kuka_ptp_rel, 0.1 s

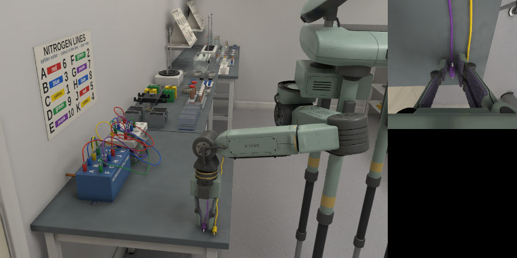R joints -109 104 96 122 84 78 80, 498 323 779, 0 5 -100, -100 3 0, 21. Torso joints 596. Base. Camera 417 1201 1443, 12 -92 -38, -99 -14 1

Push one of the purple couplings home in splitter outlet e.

GRIP(0.3)
